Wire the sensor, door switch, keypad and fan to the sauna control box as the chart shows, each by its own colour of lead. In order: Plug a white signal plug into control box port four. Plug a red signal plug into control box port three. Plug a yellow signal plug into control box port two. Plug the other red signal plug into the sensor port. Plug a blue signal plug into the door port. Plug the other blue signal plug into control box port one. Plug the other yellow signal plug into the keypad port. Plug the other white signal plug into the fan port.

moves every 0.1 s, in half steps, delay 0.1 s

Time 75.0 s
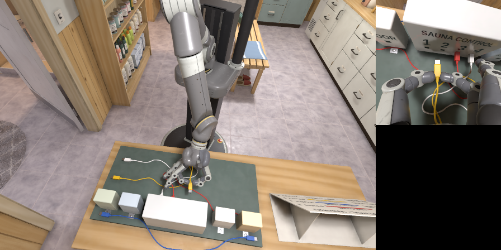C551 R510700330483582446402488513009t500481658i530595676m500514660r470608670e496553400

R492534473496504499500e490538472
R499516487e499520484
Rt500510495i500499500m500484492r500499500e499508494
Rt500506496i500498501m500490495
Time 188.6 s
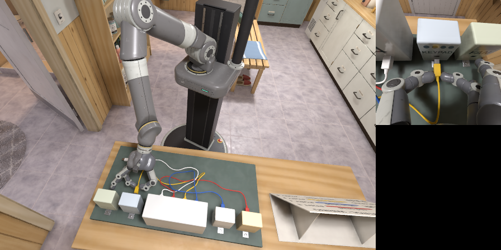C551 R454708330480579443403491522011t500481658i530594676m500515660r470594677e462564412

R498500489
R497498493
R500498493
R498498492t500507496m500490495
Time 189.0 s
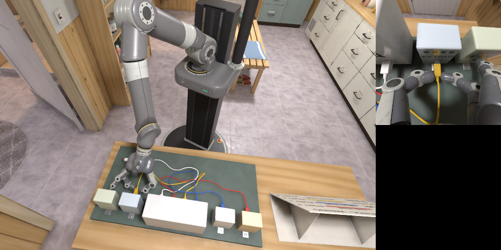C551 R454708328480579443403491522011t500481658i530594676m500515660r470595676e463564411

R498498489500502500500t500508496m500488495
Rt500509495m500486494
R497500491t500510494m500484493
R497500493500502500500t500512493m500483491
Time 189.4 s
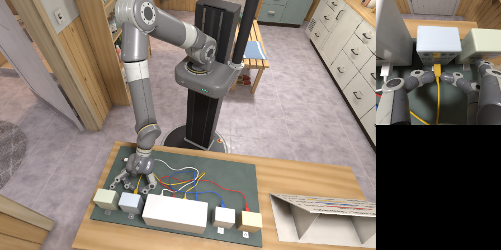C551 R454707327480580443403491523010t500481658i530594676m500514659r470595676e464564410

Rm500482491
hold
hold
R499500497t500506497m500491496
R500500500t500500499m500499500
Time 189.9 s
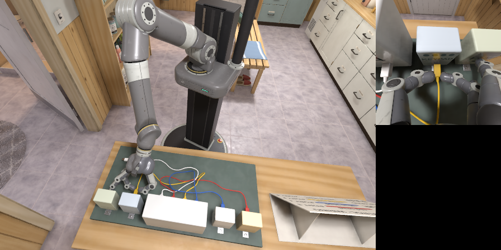C551 R454707326479580443403491523010t500481658i530594676m500514659r470595676e464564410

Rt500498500m500501500
Rt500498500m500502500
hold
hold
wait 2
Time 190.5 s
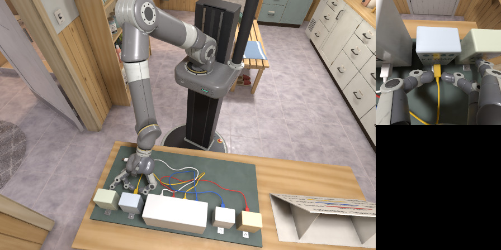C551 R454707326479580443403491523015t500478658i530594676m500516660r470595676e464564410

R501500503502498501500
R500502507
R499502512500498500500
R500502514500496500500
R499502512t500501500i500510495m500501500r500510495
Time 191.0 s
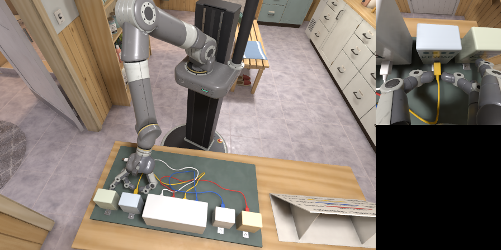C551 R454708328479580443403491522015t500478658i530594676m500516660r470595676e464564410

R499502509502498501500i500519490r500517491
Ri500520488r500517490
Ri500516489m500501500r500516489
Ri500511491r500513490
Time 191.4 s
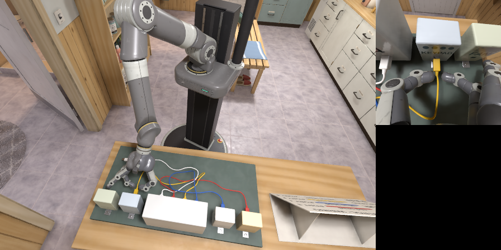C551 R454708330480580444403490520015t500479658i530611668m500517660r470609669e463564411

Ri500509493
Rt500505500i500506495m500496500r500507494
Rm500495500
Rt500505500r500503498
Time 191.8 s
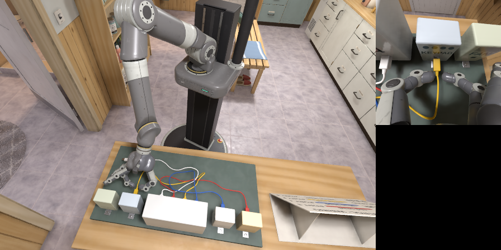C551 R454708330480580444403490520014t500480658i530624658m500517660r470622659e463564411

Rt500499500m500495500
Rm500495500
Rm500495500
Rm500495500
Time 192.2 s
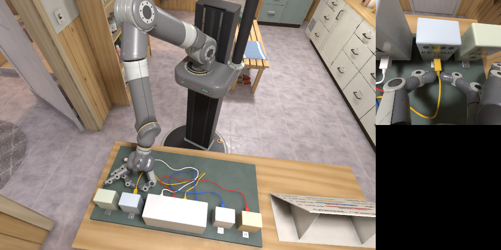C551 R454708330480580444403490520007t500482658i530622659m500512660r470625656e463564411

Rm500494500
Rt500503499m500498499
Rt500506498i500501499m500495497r500496503
Rt500508497i500496503m500492495r500493506
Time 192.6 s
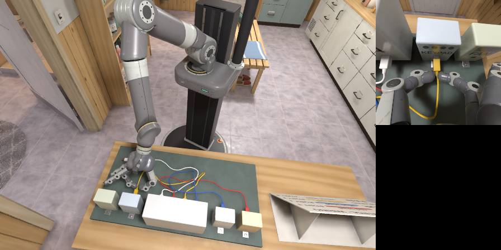C551 R454708330480580444403490520005t500480659i530622659m500508661r470625657e463564411

Rt500508496i500493506m500491494r500493506
Ri500492506m500490494r500492506
Rt500508496i500494504r500492506
Ri500495503r500492506
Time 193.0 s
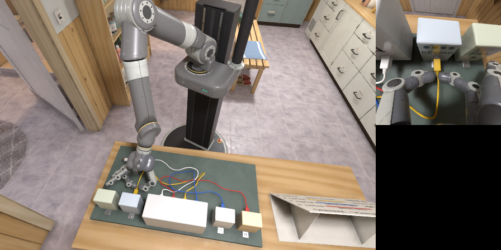C551 R454708330480580444403490520004t500481659i530614666m500509661r470617663e463564411

R499498497i500494504r500492505
R499498494i500492505r500492505
R500498490r500492505
R497500486r500492505
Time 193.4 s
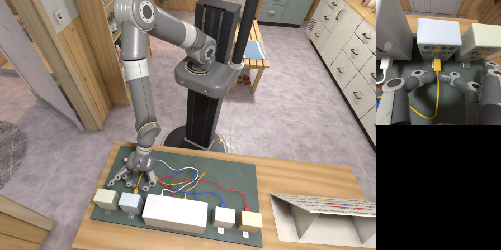C551 R454708330480580444403490520004t500481659i530606671m500509661r470607670e463563411

R495500482
R497498479i500498501
R496498478
R496500478
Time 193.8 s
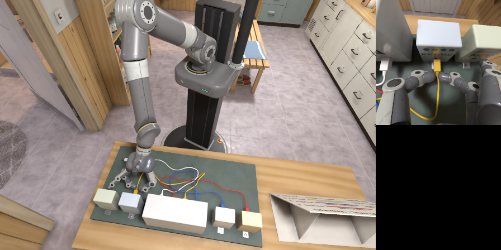C551 R454708329480580444403490520004t500481659i530602673m500509660r470599675e464564411

hold
Ri500498501
hold
hold
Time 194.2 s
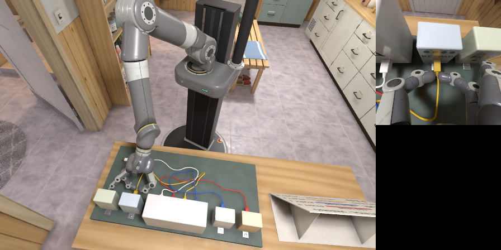C551 R454708328480580444403490520005t500481659i530600675m500509660r470599675e464564410

R498498489
R499500494
R500500500
R499500504
hold
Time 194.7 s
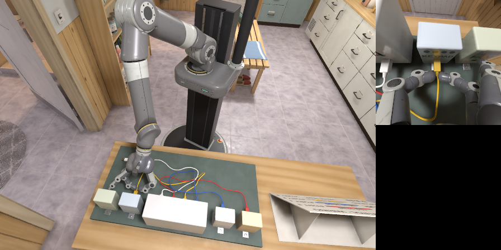C551 R454708328480580443403490520004t500481659i530600675m500509660r470599675e464564410

Rt500506497i500499500m500493497r500499500
R501500503t500507496m500492496
Ri500498500m500491495r500499500
Rt500508496i500498501r500499500
Rt500505497i500506497m500496497r500506497
R499500504t500498499i500517490m500506499r500517490
Rt500494500i500521486m500513499r500520487
Rt500493500i500519486m500514500r500516489
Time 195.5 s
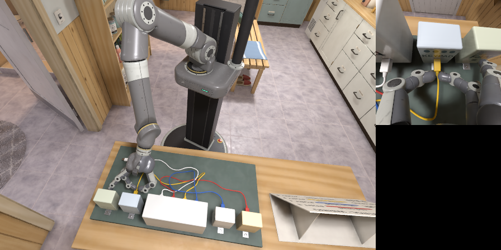C551 R454708328480580444403490520005t500481659i530604672m500509660r470604672e464564411

Rt500495499i500513490r500513490
Rt500498499m500504501
Rr500505496
hold
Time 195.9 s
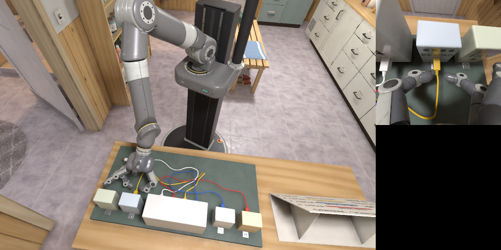C551 R454708329480580444403490520024t500475658i530624658m500523660r470623659e464564411

R502500501
hold
R501500503
R501498503
R501494503
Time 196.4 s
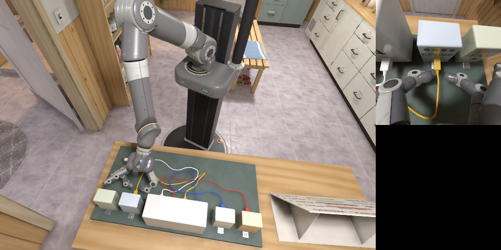C551 R454708329480580444403490520025t500475658i530625657m500523660r470625657e464564411

R501486503
R500466510
R502448518499502502500
R497446532498518503500
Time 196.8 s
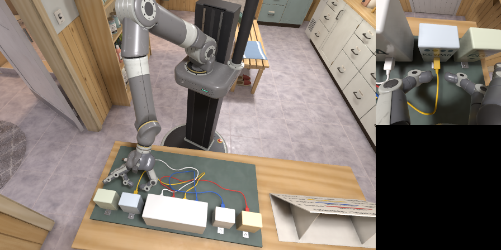C551 R454704330480580444403490520025t500475658i530625657m500523660r470625657e465560413

R493456542499534504500
R490470539501540506500
R488480535500542507500
R486490534502544508500e560486473
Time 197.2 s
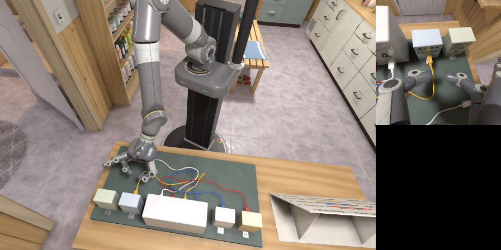C551 R453694338467579448409488540024t500475658i530624657m500523660r470625657e477550415

R487494530502544508500
R488498528504542508500
R488498528504540508500
R489500526504540508500
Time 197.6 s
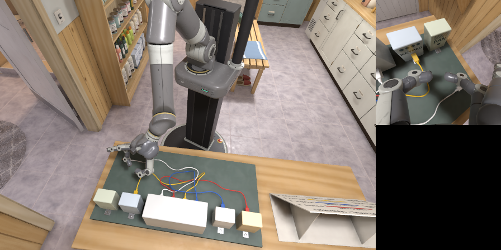C551 R449692345449577462427484566024t500475658i530624657m500523660r470625657e488548409

R486502527504542508500
R485504526504544508500
R485504529504546508500
R484508530504546508500e509526470
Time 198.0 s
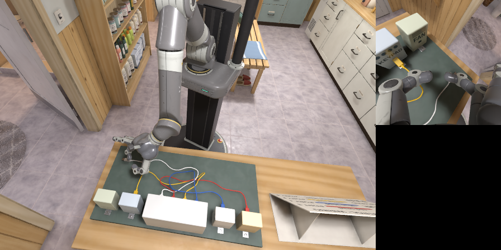C551 R446692352436575482451479585024t500475658i530624657m500523660r470625657e495550404

R483512532505548506500
R481518531507552507500
R480526532507554507500
R480540532508552506500
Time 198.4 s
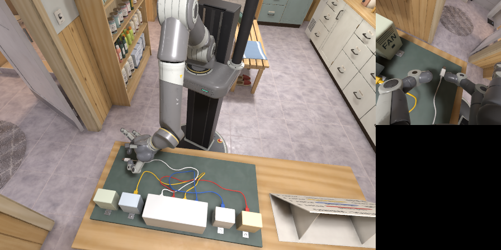C551 R442694359431572509486475596024t500475658i530624657m500523660r470625657e496556397

R481548531507548505500
R489544519505530503500
R495534507
R499518502500502500500
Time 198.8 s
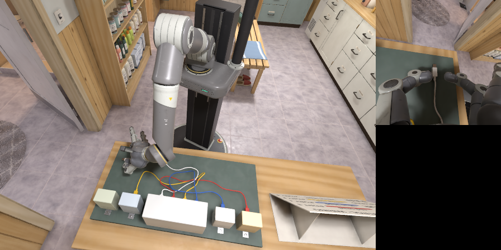C551 R439704366436569534518470594024t500475658i530624657m500523660r470625657e494569388

hold
hold
hold
R499506504491500496500
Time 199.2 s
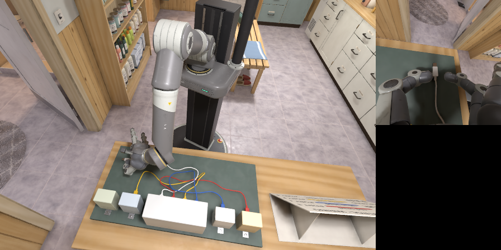C551 R439706366436569535519470593024t500475658i530624657m500523660r470625657e493571387

R494516508481502492500
R491528513471504490500
R491538513467502487500
R497538508480500491500
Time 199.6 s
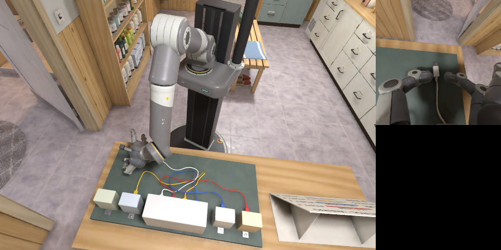C551 R438710367440575527520482596024t500475658i530624657m500523660r470625657e491568390

R501530503e486514495
R500518500498500499500
R500506500
hold
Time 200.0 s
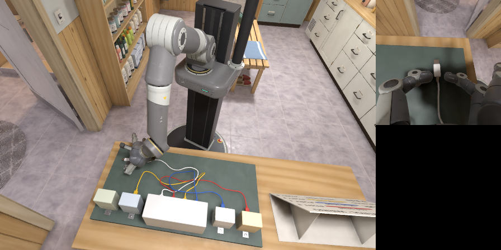C551 R437716368443580520520490598024t500476657i530624657m500523660r470625657e488569390

hold
Rt500504501m500495500
hold
Rt500504501m500494500
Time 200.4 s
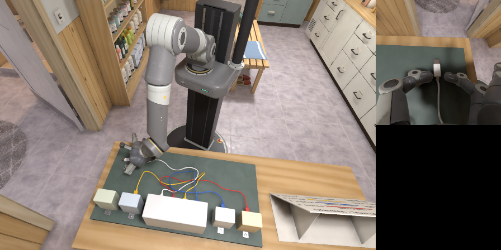C551 R437716368443580519520491598023t500476657i530624657m500522660r470625657e488569390

Rt500504500m500494500
Rt500504500m500494500
Rt500504500m500494500
Rt500501499m500497498
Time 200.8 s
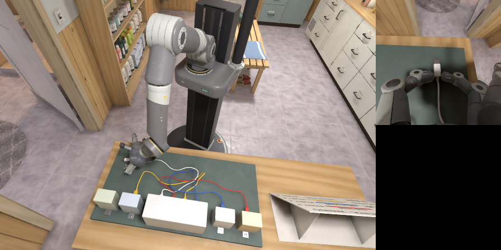C551 R437716368443580519520491598013t500479658i530624657m500515661r470625657e488569390

R499504504t500503497i500495505m500493495r500497503
Rt500506496i500493506m500489493r500492506
Rt500507496i500493506m500489493r500491508
Rt500508497i500492506m500488494r500492506
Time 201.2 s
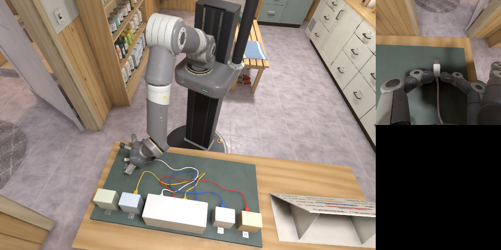C551 R437716368443580519520491598011t500479657i530619661m500513659r470619662e488569390

Ri500492506r500492506
Ri500492506r500492506
Ri500492505r500492505
Ri500492505r500493505
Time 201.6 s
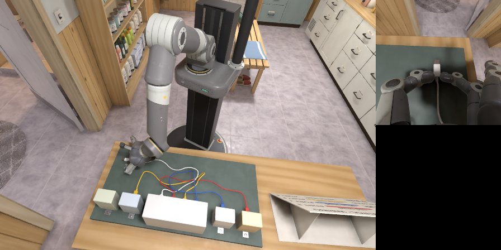C551 R437716368443580519520491598010t500480657i530611668m500513659r470610669e488569390

R501500503t500509496m500487493r500496503
R501488503t500511495i500494503m500483491r500497502
R499470502t500510495m500485492r500502499
R498442499500496500500t500506497i500495502m500490495r500502498
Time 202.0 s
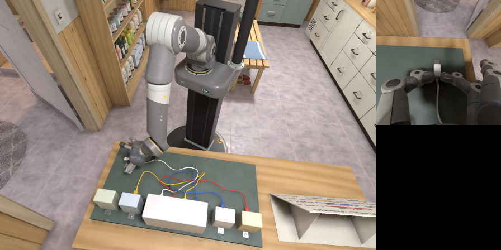C551 R437714368443580519520490598010t500480657i530602673m500513659r470604673e488568390

R499424497500488500500t500505498i500495502m500492497r500501499
R497432493500474500500i500495502m500491496
R495454489500460500500t500507496m500489494r500496502
R495472487500454500500t500508496m500487493
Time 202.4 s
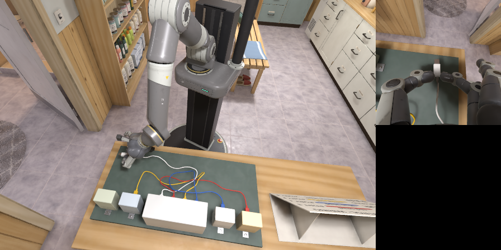C551 R437700367441580510505491599010t500480658i530596675m500514660r470606671e490557399

R495480487500456500500t500509495m500485491r500496502
R496488485500458500500t500510494m500484490r500496502
R494494484500460500500t500512494m500482490r500496502e484486523
R494496481500460500500r500496502
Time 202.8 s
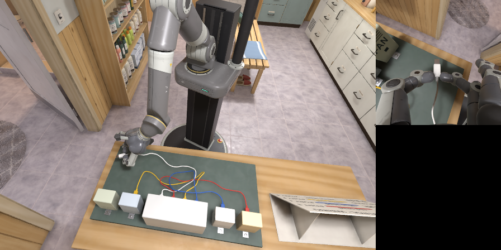C551 R436697363441580491472490595010t500480658i530595676m500513660r470601674e491550405

R494498481498462499500m500483490r500497501
R494498481498462499500r500497501
R494498481498462499500
R492500480498462499500r500498501
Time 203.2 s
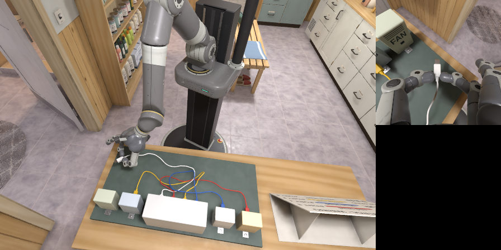C551 R435696359446580474445490583009t500480658i530595676m500513660r470596676e486549410

R491502477498460499500
R491504474498460499500
R489504473498460499500
R489506470497458498500
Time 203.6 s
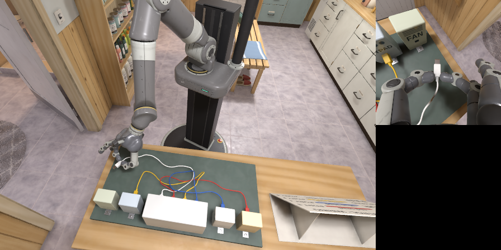C551 R433697353456580460423490563009t500480658i530595676m500513660r470595676e477549416

R488510468497458498500
R489516463498458499500
R488520458498458499500
R486530449498464499500
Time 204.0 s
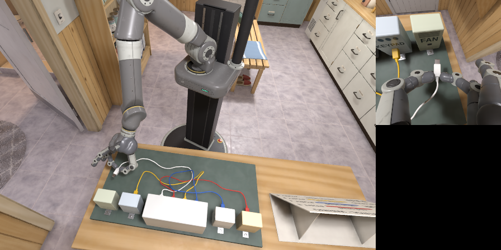C551 R431700346471580448407490536009t500480658i530595676m500513660r470595676e463554423

R485538444497472498500
R491536453498484499500
R494526469498494499500
R499512484
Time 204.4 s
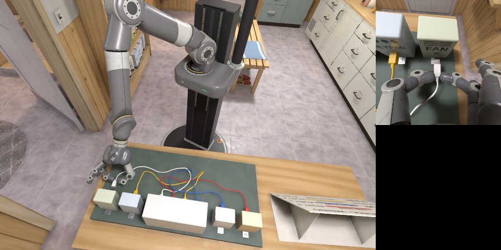C551 R429707335482580443402491519009t500480658i530595676m500513660r470595676e452565424

hold
Rt500508495i500499501m500487493r500499500
Rt500505497i500498501m500493497
hold
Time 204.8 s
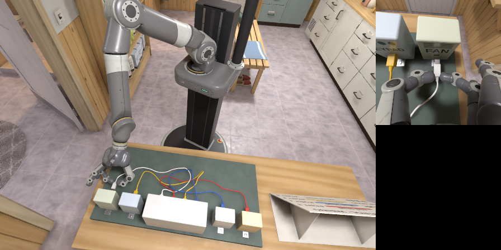C551 R429708334482580443402492519010t500480658i530595676m500513660r470594677e451568423

hold
R500498493i500501500m500492496
R499498484500498500500
R499500484
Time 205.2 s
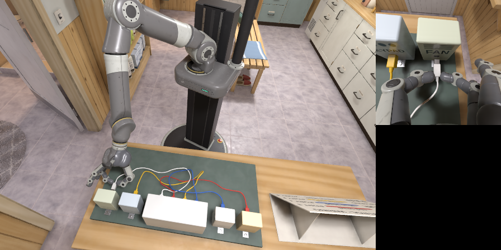C551 R429708333482580443402492519010t500480658i530594677m500514660r470594677e451568423

R499500487
R501498491
R500496493
R498498492m500491495r500501500
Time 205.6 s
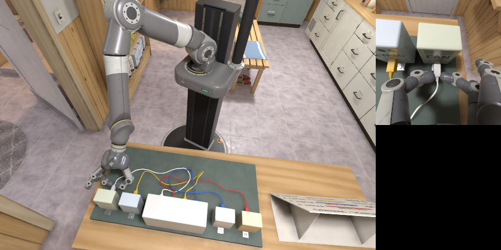C551 R429708331483580443402492518010t500480658i530595677m500514660r470594677e451568421

R497500491t500507496m500489494
R497500491t500508496m500487493
R498500492t500509495m500486492
R499500494t500510495m500484492
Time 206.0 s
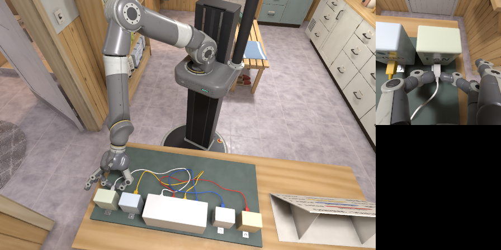C551 R429707330483580443402492518010t500480657i530595677m500513659r470595676e451568421

Rt500511494m500482490
hold
Rm500483491
Rt500513493m500481489
R497500493t500514492m500479488
hold
R496500488
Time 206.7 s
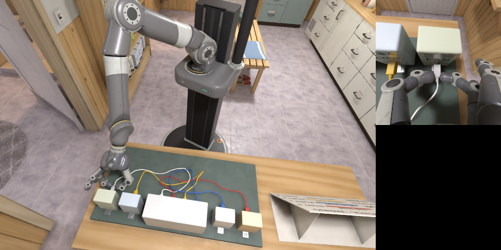C551 R429707330483580443402492518009t500480657i530595677m500513659r470595676e452569421

R496500485
R495500482
R495500479
R495500479
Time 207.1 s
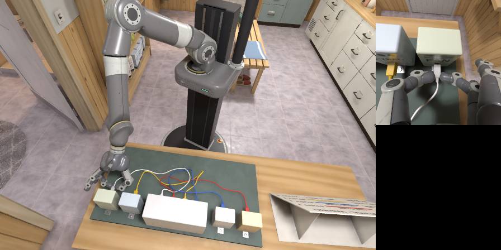C551 R429707329483580443402492518009t500481657i530595677m500513659r470595676e452569420

R495500482
hold
hold
Rm500478487
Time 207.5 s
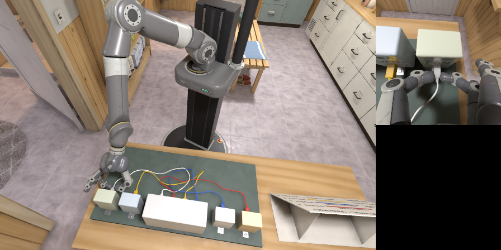C551 R428708328483580443402492518009t500481657i530595677m500513659r470595676e452569419

R496500488
R497500493
R498500499
R501500503
R499500504
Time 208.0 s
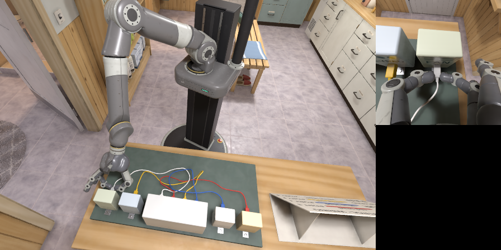C551 R429707328483580442402492518009t500481657i530595677m500513659r470595676e452569420

Rt500512493i500499500m500480488r500499500
R501500503t500509495i500498500m500485492r500497501
Rt500506497i500498501m500490495
Ri500499500r500499500
R501500503t500503498m500495497
Rt500501500i500501500m500499500r500501500
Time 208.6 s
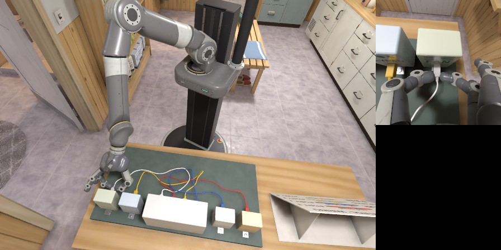C551 R429707328483580443402492518010t500480658i530592677m500513660r470592677e452569420

Rt500499500i500501500m500501500
R501500503t500498499m500502499
Rt500496499m500503499
Rt500492500i500509496m500509500r500509496
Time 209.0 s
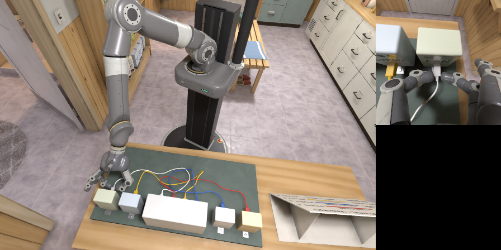C551 R429708329483580443402492518014t500478658i530593677m500515660r470593677e452569420

Rt500489501i500517491m500512500r500517491
Rt500494500i500518489r500517491
Ri500516490m500506500r500516489
Ri500515489r500513490
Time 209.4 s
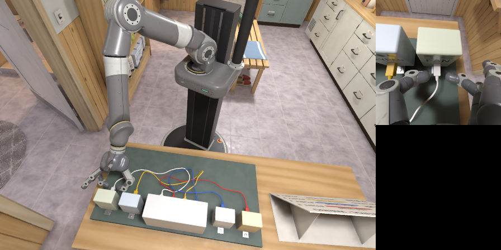C551 R429708329483580443402492518034t500470658i530610668m500527659r470610669e452569420

Ri500511491r500511491
Rr500509493
Ri500505496
R499500502i500503497
